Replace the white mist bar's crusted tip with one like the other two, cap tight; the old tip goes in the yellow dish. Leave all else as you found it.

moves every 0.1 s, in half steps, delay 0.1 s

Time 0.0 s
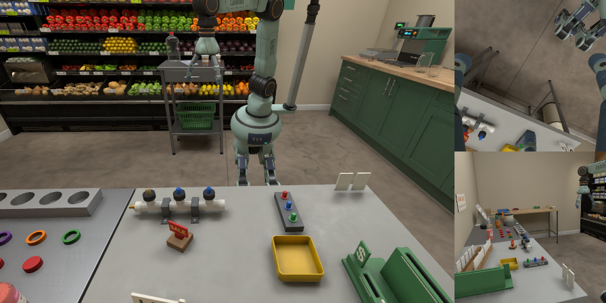C530 R484548482500600501600500504142t500418647i571541647m429541647e550484537

hold
B503499500
B509495500
B518490500
B527485500
B536481500
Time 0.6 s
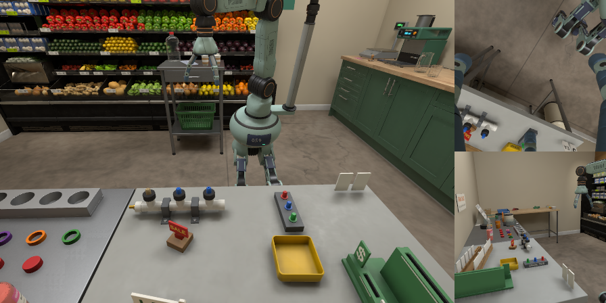C530 R482548476500600500600500504142t500418647i571541647m429541647e548484533

B543478500
B549474500
B552472499
B556470499
B559469500
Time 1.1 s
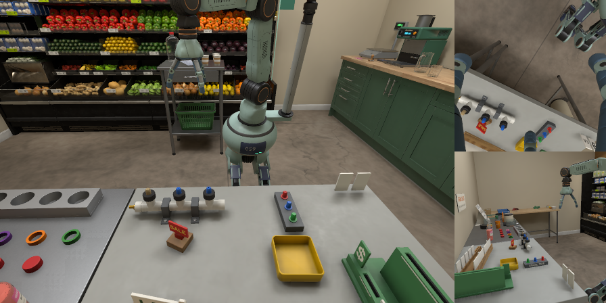C530 R469548450500600500600500504142t500418647i571541647m429541647e536484509

B560469500
B558470500
B555471500
B550473500
B546475500
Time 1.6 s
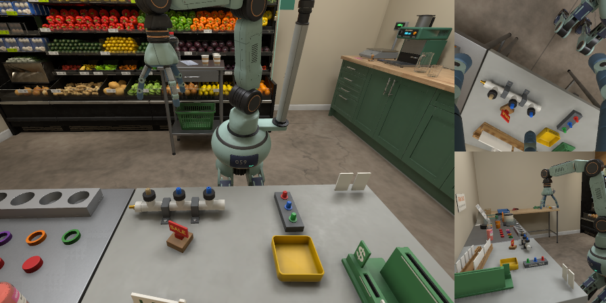C530 R453548418500600501600500504142t500418647i571541647m429541647e521484476

B539479500
B531484499
B522488499
B514493500
B506497501
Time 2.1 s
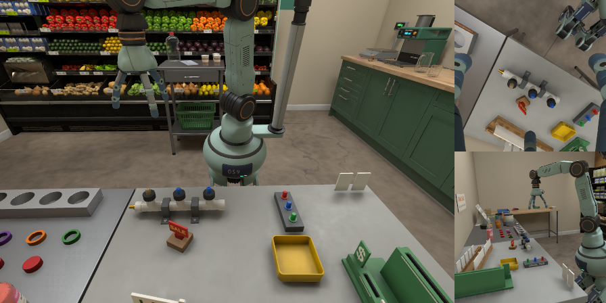C530 R444548399500600501600500503142t500418647i571541647m429541647e510484456

hold
hold
hold
hold
hold
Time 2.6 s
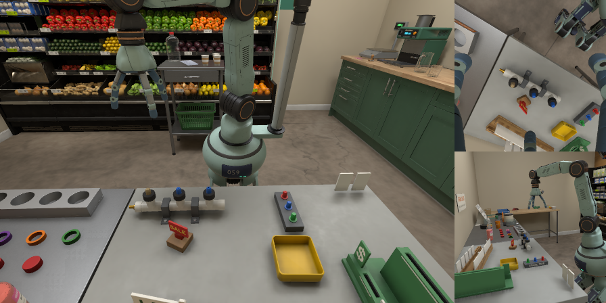C530 R444548399500600501600500504142t500418647i571541647m429541647e510484454

hold
R500502497500506500500t500505500i495497500m505497500
R501506492500512500500t500512500i490494500m510494500
R500508487500522500500i490494500m510494500
R500510487500534500500t500509499i491495499m509495499
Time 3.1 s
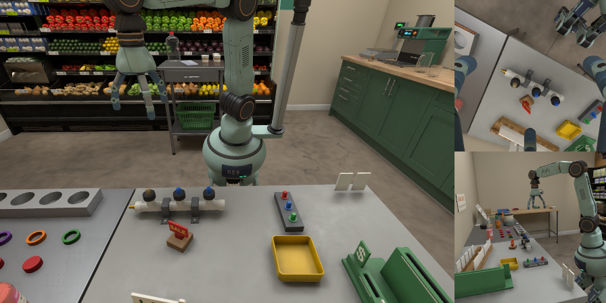C530 R444549397500600501600500497130t500426647i563536647m437536647e510484454

R499512486500548500500t500506500i491495500m509495500
R499514483500558500500t500506500i490495500m510495500
R501514479500570500500t500506500i490494500m510494500
R502516476500582500500t500507500i490494500m510494500
R502518476500594500500t500507500i490494500m510494500
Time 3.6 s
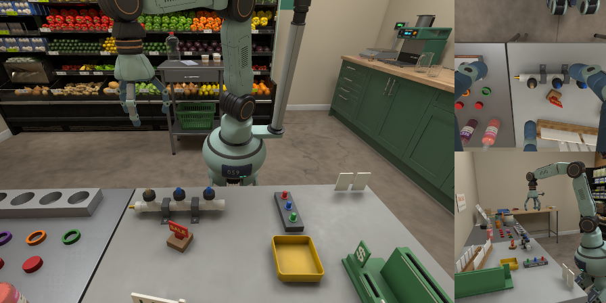C530 R444553392500600501578500438099t500438647i548528647m452528647e507485451

R500520474500600500500t500508500i490494500m510494500
R501522472498606501500t500508500i490494500m510494500
R499522470498608501500t500509500i490494500m510494500
R501522472499606498500t500509500i489494500m511494500
R501522469499606498500t500511500i494497500m506497500
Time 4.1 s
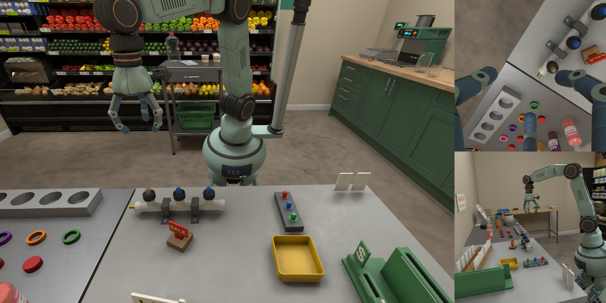C530 R444558385500600501501501400071t500450647i535520647m465520647e504486447

R501522469500608500500t500512500i495497500m505497500
R502522470500608500500t500512500i497498500m503498500
R501522472498606501500t500503500i495497499m505497499
R501522472498606501500t500513496i480489492m520489492
R501522472499606498500t500504499i495497499m505497499
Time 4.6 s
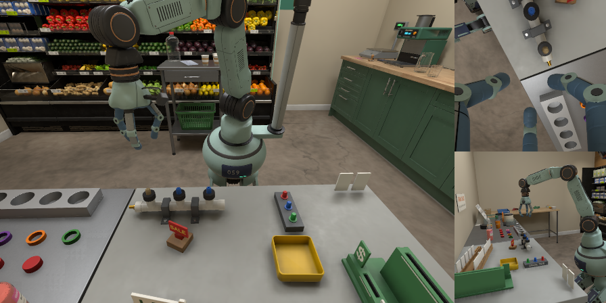C530 R444564377500600501415500447049t500464647i527515646m473515646e500489442

R501522472499604498500t500515496i486492494m514492494
R501524472498606501500t500498502i510506504m490506504
R500528474498608501500
R501528479499606498500
R501526482499608498500m495503501
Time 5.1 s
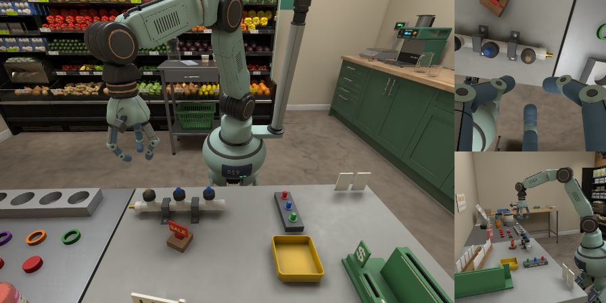C530 R444571369500600500410500543041t500470646i524514646m476514646e497492437

R500524484500606500500i502501500
R501524489500604500500
R501522492500600500500
R499520493498590501500
R499518496498580501500
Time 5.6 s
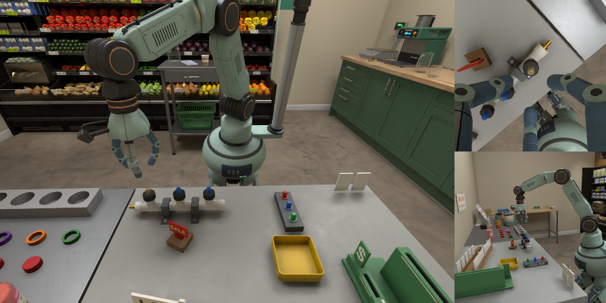C530 R445578365500600500494500600047t500468647i527516647m473516647e495494433

R500514497500566500500
R502512499500554500500
R502510499500544500500
R500508500500528500500
R499508498500518500500
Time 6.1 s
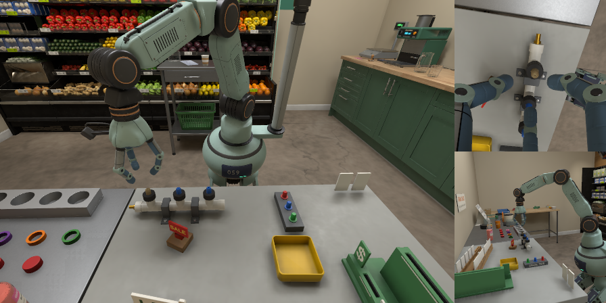C530 R445581365500600500538500592047t500468647i527516647m473516647e495494432

R499506498
R500506500500502500500
hold
hold
hold
R501512502
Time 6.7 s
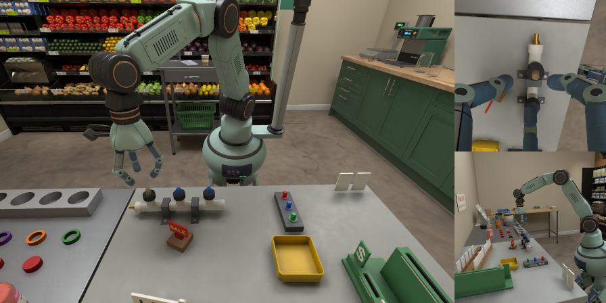C530 R445583365500600500544500590047t500468647i527516647m473516647e494495431

R502526506500502500500
R503536508500504500500
R503542508500504500500
R503546508
R502548506500502500500
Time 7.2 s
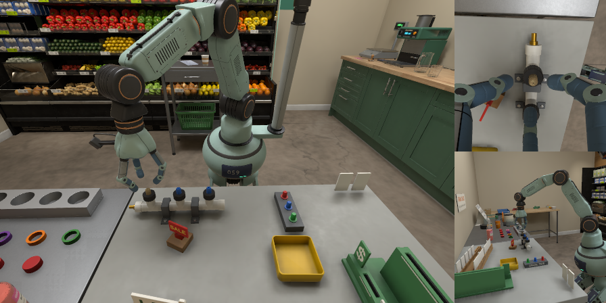C530 R445590366500600500546500589047t500468647i527516647m473516647e494495431

R501544504
R501536502
R500526500
R500518500
R500508500
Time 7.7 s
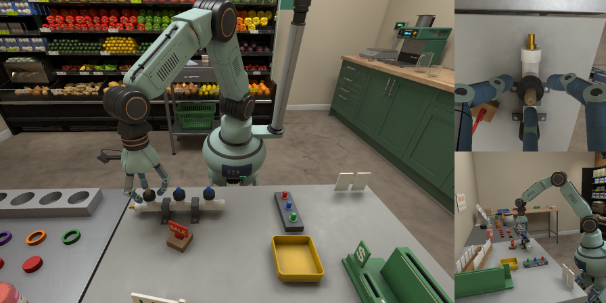C530 R446601367500600500546500589047t500468647i527516647m473516647e492497428

R500502500
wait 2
Rt500505500i496497500m504497500
hold
Rt500505500i496497500m504497500
Rt500505500i496498500m504498500
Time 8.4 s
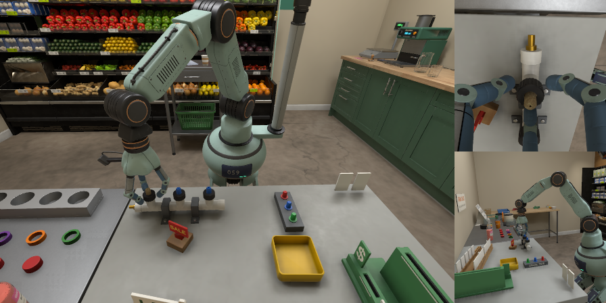C530 R446602367500600500546500589041t500472647i525514647m475514647e492498428

Rt500505500i496498500m504498500
Rt500505500i496498500m504498500
Rt500505500i496498500m501500500
Rt500501500i499500500m501499500
Rt500513494i484491492m517490492
Rt500523487i472484481m530483481
R500500500500496500500t500525486i470483480m531482479
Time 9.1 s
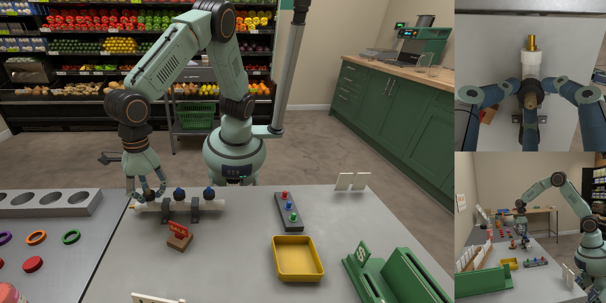C530 R446602367500600500546500589030t500478647i520511647m479512647e492498428

R501500502500488500500i471484481
R501498502500478500500t500523488
R501498502500466500500t500524486i470483479m532483478
R501498502500442500500t500527483i468480475m535481474
R503498500500416500500t500530481i465478471m538480470
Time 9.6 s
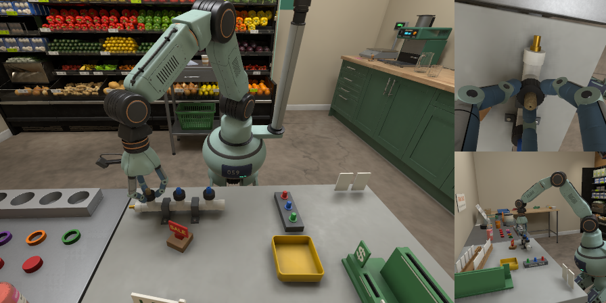C530 R446602367500600500531500595027t500479646i517512646m480510646e492498428

R501496502500400500500t500532480i464477470m540479468
R501496502500392500500
R501496502500392500500
R501494502500394500500
R501494502498392501500
